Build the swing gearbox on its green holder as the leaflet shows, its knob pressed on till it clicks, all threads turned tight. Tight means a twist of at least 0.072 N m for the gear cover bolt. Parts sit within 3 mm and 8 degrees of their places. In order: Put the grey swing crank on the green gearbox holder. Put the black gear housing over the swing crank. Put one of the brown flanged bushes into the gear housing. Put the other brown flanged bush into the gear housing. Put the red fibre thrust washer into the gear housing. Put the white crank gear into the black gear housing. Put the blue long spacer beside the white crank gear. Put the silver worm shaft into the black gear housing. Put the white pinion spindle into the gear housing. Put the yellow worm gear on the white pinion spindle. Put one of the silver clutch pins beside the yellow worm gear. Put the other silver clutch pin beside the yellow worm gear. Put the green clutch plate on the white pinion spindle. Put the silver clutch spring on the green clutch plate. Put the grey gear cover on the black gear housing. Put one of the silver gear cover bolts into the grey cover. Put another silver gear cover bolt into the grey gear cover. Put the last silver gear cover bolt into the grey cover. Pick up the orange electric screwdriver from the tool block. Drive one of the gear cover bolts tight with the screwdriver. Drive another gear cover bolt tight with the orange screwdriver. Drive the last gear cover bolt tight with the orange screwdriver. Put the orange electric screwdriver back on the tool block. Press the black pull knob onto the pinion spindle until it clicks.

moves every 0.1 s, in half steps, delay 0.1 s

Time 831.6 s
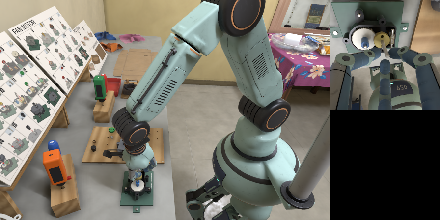C537 R490645360509597522545477586014t500484647i514507646m489507647e535519369

hold
R500478500
R498456501500498500500
R499448507500488500500
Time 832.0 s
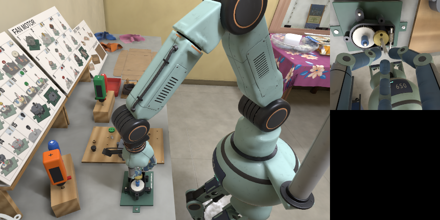C537 R490642360509597522545477586014t500485646i514507646m488507647e537518370

R497454515498476501500
R494462526496470500500
R491474537496466500500
R489486545498466501500
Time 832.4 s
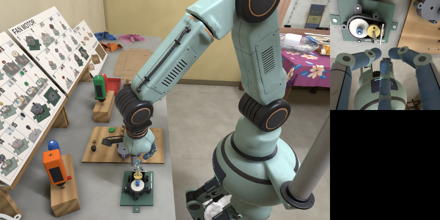C537 R488632365504598520525479594014t500485646i514507646m488507647e545512375

R487494551498466501500
R486498549496466500500
R486500549496464500500
R489500550497464499500
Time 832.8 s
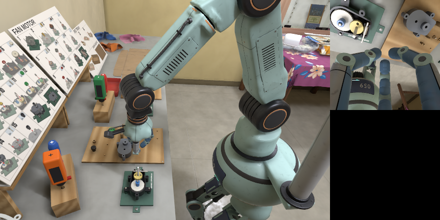C537 R485632376498598518499482598014t500485646i514507646m488507647e547511380

R489500550497466499500
R487500551497466499500
R487500551497466499500
R489500550497466499500
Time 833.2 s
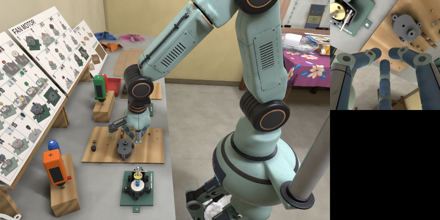C537 R483632386495599515476484596014t500485646i514507646m488507647e548510383

R488500548497466499500
R487500551496464497500
R487500551496464497500
R485500552497464499500
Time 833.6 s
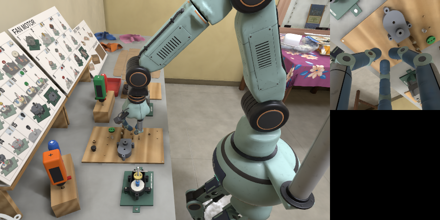C537 R480632397493599510452488587014t500485646i514507646m488507647e547510387

R487500551499466498500
R487500551498466497500
R486500549498464497500
R487500551498464497500
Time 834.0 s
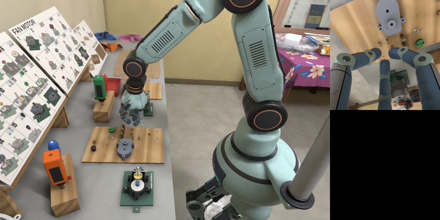C537 R477632409493600506428491569014t500485646i514507646m488507647e544512392

R487500551498466497500
R487504551498466497500
R487510546499466498500
R488522541499464498500
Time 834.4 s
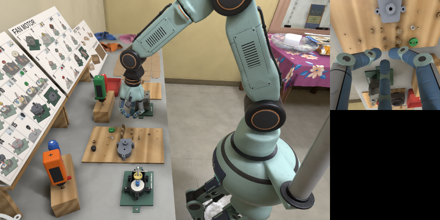C537 R474632419494600503414494550013t500485646i514507646m488507647e541514396

R493532532500466496500
R495544519500466496500
R498550508501464497500
R499550503501466497500
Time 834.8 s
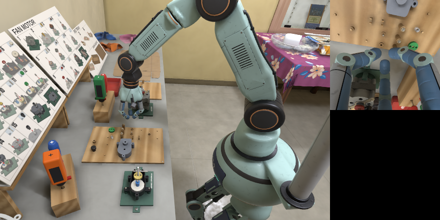C537 R472640424497600501403497525014t500485646i514507646m488507647e535519401

R500550500500466496500
R500550500500468496500
R500550500501472497500
R500546500500482500500
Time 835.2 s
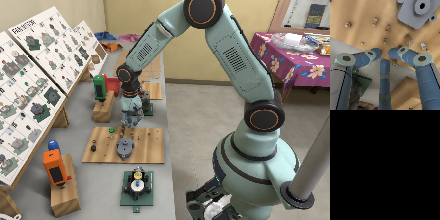C537 R472653425500600500400500498014t500485646i514507646m488507647e526526403

R502538499
R500522500
hold
R500500500
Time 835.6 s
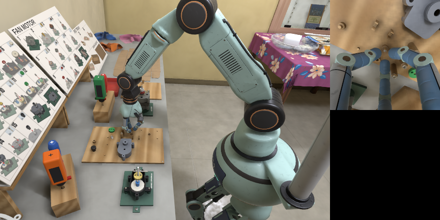C537 R472658425500600500400500495014t500485646i514507646m488507647e524529404

hold
R500502500
R500512500
R501522502
R501522502
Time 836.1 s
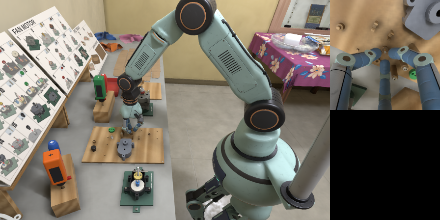C537 R472660425500600500400500495014t500485646i514507646m488507647e523530405

R500516500
hold
hold
hold
Rt500506500i495498500m506497498
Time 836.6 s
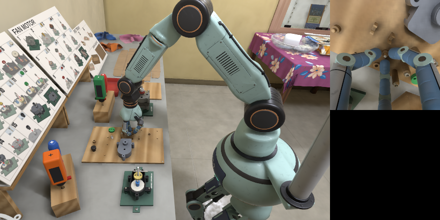C537 R472663425500600500400500495014t500485646i514507646m488507647e521532405

hold
hold
Rt500501500i498499500m503498500
Ri499499500
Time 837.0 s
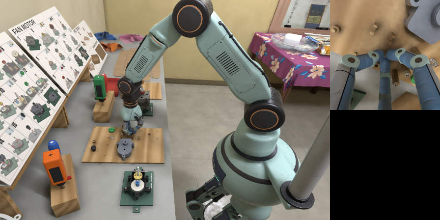C537 R472663425500600500400500495003t500490647i510506646m493504645e521531405

Ri498498500m503498500
Rt500501500i497497500m504498499
Rt500502500i496497500
Rm504498498
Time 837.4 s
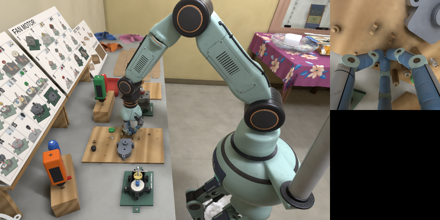C537 R472663425500600500400500495002t500489647i509505647m495503646e521531405

Rt500504499i495498498m503499497
Rt500504498i495498497m502500497
Rt500504497i497499497m501501498
R500498500t500504496i499500498m501500498
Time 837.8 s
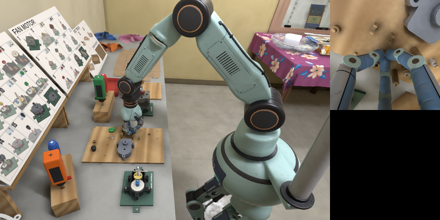C537 R472663425500600500400500495001t500490647i508505648m495503645e521531405

R500476500500496500500
R500450500500488500500t500499501i500499500m500499501
R500426500500478500500t500497503i499498499m501497501
R500408496502468499500t500497504i498496499m503495500
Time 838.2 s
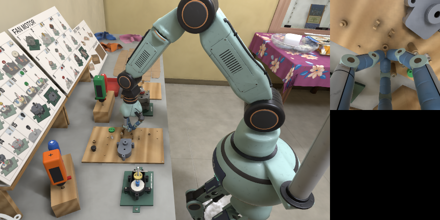C537 R472655425500600500401500488003t500490646i510506647m494504645e524528404

R504414475501464497500i497496498m503496500
R508430449499464498500t500501501i496497499m503498500
R511460425500464500500t500503498m502501500
R515488409499464498500t500503497i499501500m500502499
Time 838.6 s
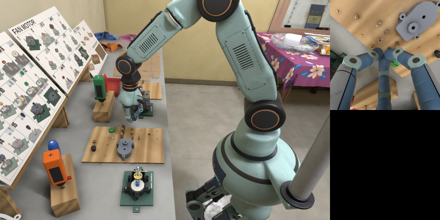C537 R474638417500600501407500462001t500488650i508503647m495501646e535519398

R516500402499462498500i500502500m500502499
R516500402500462500500
R516500402497464499500
R518500401497464499500
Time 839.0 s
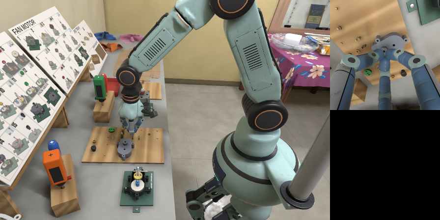C537 R478637395500600501422501437002t500489647i509505647m495503646e539515390

R516500402499464498500
R517500399500464500500
R517502403498464501500
R515502409497468499500
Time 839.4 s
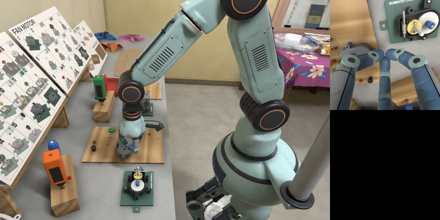C537 R482637373500600501442501418002t500489647i509505647m495503646e542513382

R510504432497480499500
R507506455
R504504479
hold
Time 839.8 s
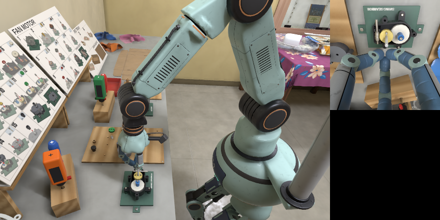C537 R484638360500600501453500412002t500489647i509505647m495503646e542514377

hold
hold
R494490515500502500500t500498497i505503493m493504494
R486482533500506500500t500491489i508505488m487508487
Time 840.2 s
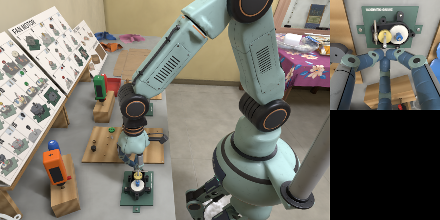C537 R484638360500600500453500412002t500489647i509505647m495503645e542514377

R479488560500508500500t500490486i512507490
R472496585500510500500t500491490i509505494m490506493
R467500592500512500500t500495496i504503496m495503498
R467500596502512499500t500498499
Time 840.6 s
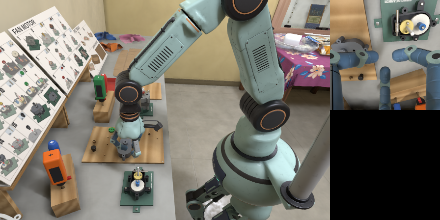C537 R479636375500600500447500415026t500480633i519511635m482510633e542514381

R468502594502512499500
R468506594503512501500t500499500
R470526586501512502500t500500499
R478548567500512500500
